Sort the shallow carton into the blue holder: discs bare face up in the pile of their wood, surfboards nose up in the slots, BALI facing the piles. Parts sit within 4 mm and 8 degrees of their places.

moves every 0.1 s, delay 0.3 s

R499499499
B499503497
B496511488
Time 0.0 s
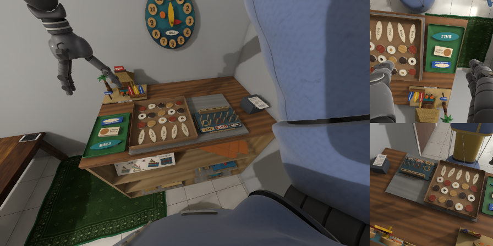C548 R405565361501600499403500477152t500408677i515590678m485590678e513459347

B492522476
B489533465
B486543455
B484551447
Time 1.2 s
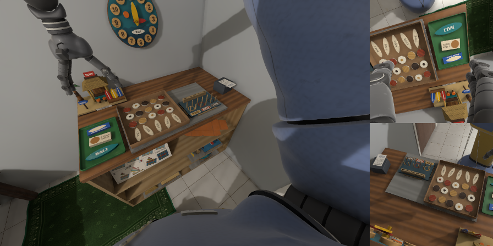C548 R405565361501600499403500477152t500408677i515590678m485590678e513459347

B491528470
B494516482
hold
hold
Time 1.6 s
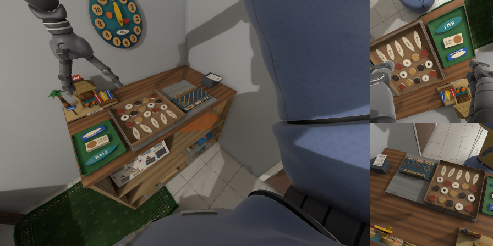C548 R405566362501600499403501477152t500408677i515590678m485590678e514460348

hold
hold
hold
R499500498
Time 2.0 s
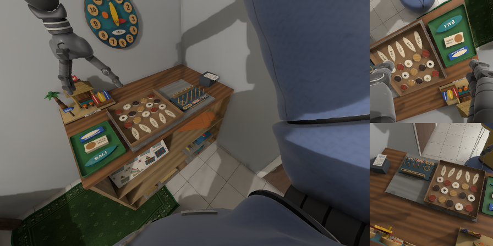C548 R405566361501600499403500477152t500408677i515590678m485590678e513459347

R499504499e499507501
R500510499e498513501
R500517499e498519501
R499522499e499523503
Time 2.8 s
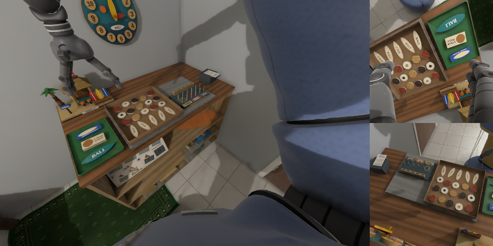C548 R405567361501600499403500477152t500408677i515590678m485590678e513460348

R500520499e499523501
R500520499e499523501
R499520498e499523501
R499520498e499523501
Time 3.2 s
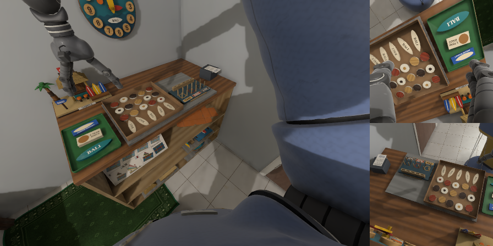C548 R405567361501600499403500477152t500408677i515590678m485590678e513460348

R499520499e498523501
R500519499e499522501
R500517499e499520500
R499511499e499517498
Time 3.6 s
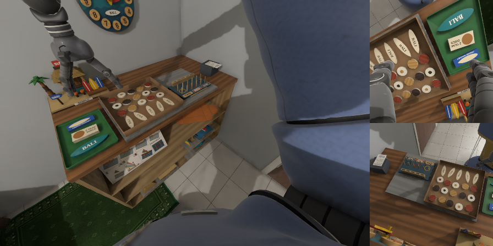C548 R405567361501600499403500477152t500408677i515590678m485590678e513459348

hold
hold
R500499498
hold
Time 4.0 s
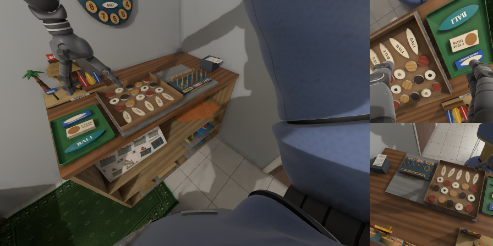C548 R405565361501600499403500477152t500408677i515590678m485590678e513459347

hold
hold
hold
R499499499
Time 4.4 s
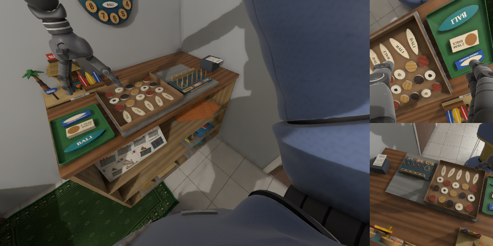C548 R405566361501600499403500477152t500408677i515590678m485590678e514459347

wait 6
R503502502500497500500t500504500i500496500m500496500
R508505507500492500500t500512500i500488500m500488500
R514509514500486500500
R520512519501481500500t500510499i500490499m500490499
R525514524501477500500t500507499i500490499m500490499e518500505
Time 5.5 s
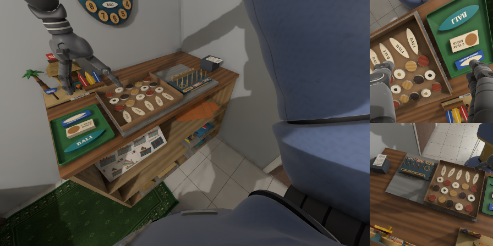C548 R406566362501600499403500474152t500411677i515587679m485587679e515460348

R526515525500475500500t500506500i500489500m500489500e518500505
R526516526500474500500t500506500i500488500m500488500e518501506
R526517527501474500500t500507500i500487500m500487500e517501506
R526517527501474500500t500508500i500488500m500488500e516502505
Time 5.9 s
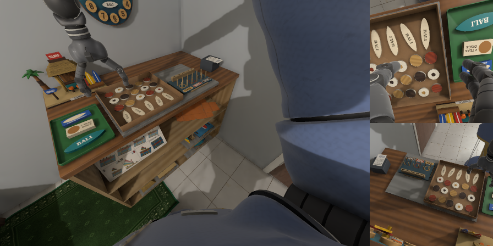C548 R415572372501600500416500446124t500424676i515572678m485572678e523459350

R526516527501475500500t500508500i500488500m500488500e514502505
R526516527501474500500t500508500i500488500m500488500e513503505
R525515527501474500500t500509500i500488495m500488495e512503505
R525516527501475500500t500509500i500488490m500488490e510503504
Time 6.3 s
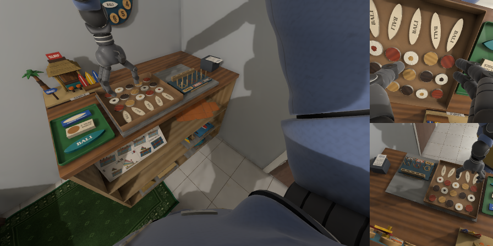C548 R427580383500600500443500418101t500433677i515557678m485557678e530459352

R526517528501476500500t500510500i500488484m500488484
R525516526501482500500t500509500i500496493m500496493
R523515524500488500500t500512493i500496493m500496493e512513512
R516511517500494500500t500512487e512518516
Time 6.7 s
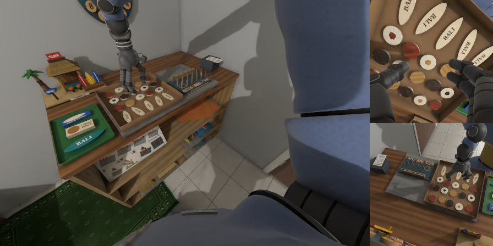C548 R438587396500600500478500402074t500444677i515540671m485540671e536460353

R510507511t500511484i500498496m500498496e509515513
R504502504501500499500t500508494i500498498m500498498e502508506
R501499500501500499500t500505503i500496498m500496498
Rt500498504i500501500m500501500
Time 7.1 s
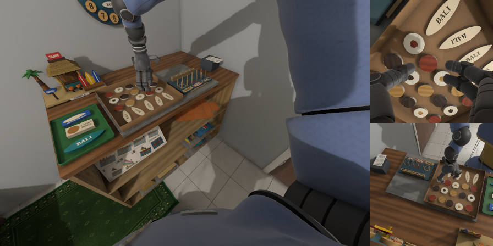C548 R447594405499600499494499400052t500459667i515534661m485534661e541465358

Rt500499495
Rt500499494
hold
R499498498t500500498
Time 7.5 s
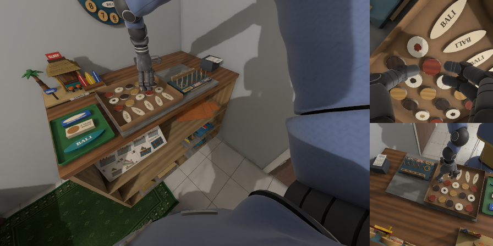C548 R448594406500600500494500400047t500464666i515533660m485533660e541465358

hold
R499498498
hold
hold
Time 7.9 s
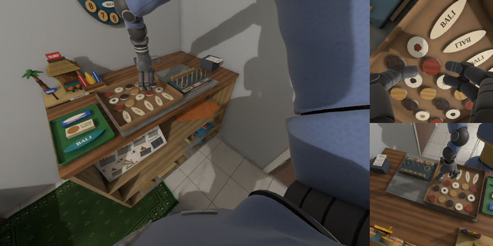C548 R448594406500600500494500400048t500464659i515534660m485535660e541465358

R497505498
R496512498
R497517499
R498519499
R499518498
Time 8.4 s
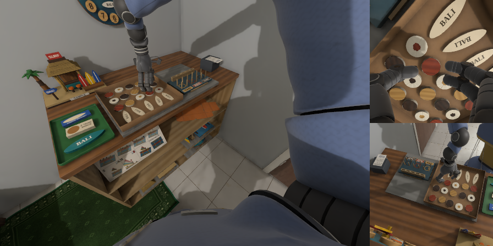C548 R447597405500600500494500400048t500464659i515535660m485535660e540467359

R499513499
R499508499
R499505498
R499502499
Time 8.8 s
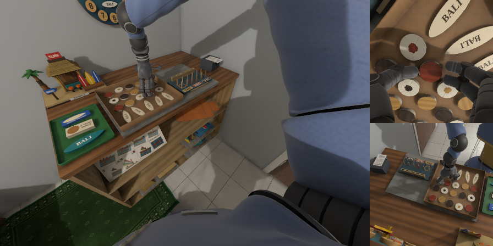C548 R447604405500600500494500400048t500464659i515535660m485535660e539471362

R500500499
hold
hold
R499498499e498499499
R499496499
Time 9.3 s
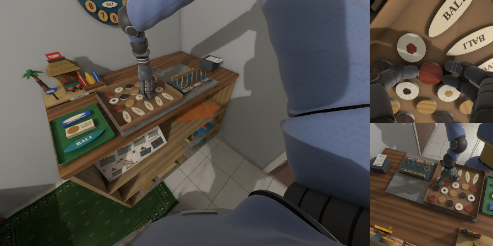C548 R447606405500600500494500400048t500464659i515534660m485534660e539472363

R500495499
R500495499
hold
hold
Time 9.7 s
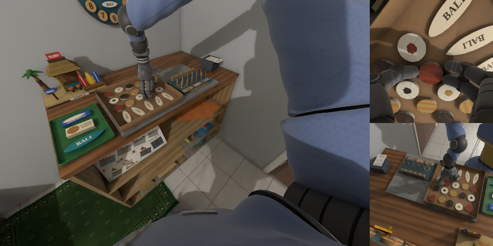C548 R447605405500600500494500400048t500464659i515535660m485535660e539471362

hold
Rt500505500i500495500m500495500
hold
Ri500495500m500495500
Ri500499500m500499500
Rt500503498i500499499m500498499
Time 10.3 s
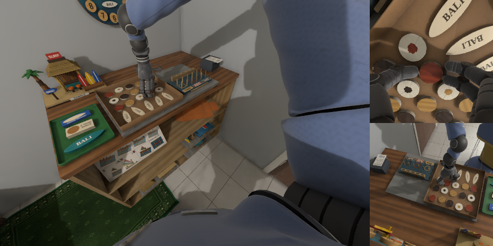C548 R447604405500600500494500400044t500466659i515532660m485532660e539471362

Rt500506498i500498499m500496499
Rt500506498i500497499m500495498
hold
R499495498t500506498m500493498
